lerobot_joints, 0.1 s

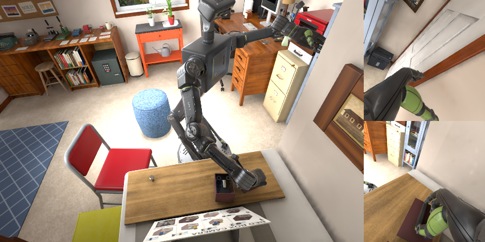R joints 44 40 -22 48 83 -89 -68, 509 -374 69, -22 13 -97, 52 85 0, 35, tips 15 13 124, 15 83 125, 7 44 67, -10 40 60, -21 40 54. L joints 98 46 -65 122 -136 86 -20, 540 124 552, 73 -65 -20, -60 -75 26, 96, tips 15 12 123, 21 -106 124, 4 -106 125, -13 -107 122, -28 -104 102. Torso joints 464. Base. Camera 578 -901 939, -48 53 -69, 79 61 -8
{"right_j1.pos": 43.6, "right_j2.pos": 40.0, "right_j3.pos": -22.0, "right_j4.pos": 47.6, "right_j5.pos": 83.0, "right_j6.pos": -88.6, "right_j7.pos": -67.8, "right_grip.pos": 36, "right_thumb_x.pos": 14.9, "right_thumb_y.pos": 13.4, "right_thumb_z.pos": 124.2, "right_index_x.pos": 14.8, "right_index_y.pos": 82.8, "right_index_z.pos": 125.3, "right_middle_x.pos": 6.5, "right_middle_y.pos": 44.0, "right_middle_z.pos": 67.4, "right_ring_x.pos": -9.8, "right_ring_y.pos": 40.1, "right_ring_z.pos": 59.7, "right_little_x.pos": -20.9, "right_little_y.pos": 40.0, "right_little_z.pos": 54.4, "left_j1.pos": 97.8, "left_j2.pos": 46.1, "left_j3.pos": -64.6, "left_j4.pos": 122.3, "left_j5.pos": -135.9, "left_j6.pos": 86.3, "left_j7.pos": -20.0, "left_grip.pos": 100, "left_thumb_x.pos": 15.0, "left_thumb_y.pos": 12.0, "left_thumb_z.pos": 123.1, "left_index_x.pos": 21.1, "left_index_y.pos": -105.6, "left_index_z.pos": 124.2, "left_middle_x.pos": 4.0, "left_middle_y.pos": -106.2, "left_middle_z.pos": 125.3, "left_ring_x.pos": -12.6, "left_ring_y.pos": -106.9, "left_ring_z.pos": 121.5, "left_little_x.pos": -28.2, "left_little_y.pos": -104.4, "left_little_z.pos": 102.2, "t1.pos": 463.6, "forward.pos": 0.0, "left.pos": 0.0, "turn_left.pos": 0.0}

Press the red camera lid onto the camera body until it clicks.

{"right_j1.pos": 41.9, "right_j2.pos": 43.8, "right_j3.pos": -19.1, "right_j4.pos": 56.9, "right_j5.pos": 84.7, "right_j6.pos": -90.2, "right_j7.pos": -58.2, "right_grip.pos": 21, "right_thumb_x.pos": 15.7, "right_thumb_y.pos": 33.4, "right_thumb_z.pos": 121.3, "right_index_x.pos": 16.4, "right_index_y.pos": 63.6, "right_index_z.pos": 123.3, "right_middle_x.pos": 6.5, "right_middle_y.pos": 43.9, "right_middle_z.pos": 66.3, "right_ring_x.pos": -9.8, "right_ring_y.pos": 41.2, "right_ring_z.pos": 57.5, "right_little_x.pos": -20.8, "right_little_y.pos": 40.0, "right_little_z.pos": 52.9, "left_j1.pos": 97.8, "left_j2.pos": 46.1, "left_j3.pos": -64.6, "left_j4.pos": 122.4, "left_j5.pos": -135.9, "left_j6.pos": 86.4, "left_j7.pos": -19.9, "left_grip.pos": 100, "left_thumb_x.pos": 15.0, "left_thumb_y.pos": 12.0, "left_thumb_z.pos": 123.1, "left_index_x.pos": 21.1, "left_index_y.pos": -105.6, "left_index_z.pos": 124.2, "left_middle_x.pos": 3.9, "left_middle_y.pos": -106.2, "left_middle_z.pos": 125.3, "left_ring_x.pos": -12.6, "left_ring_y.pos": -106.9, "left_ring_z.pos": 121.5, "left_little_x.pos": -28.2, "left_little_y.pos": -104.4, "left_little_z.pos": 102.2, "t1.pos": 463.7, "forward.pos": 0.1, "left.pos": 0.0, "turn_left.pos": 0.0}
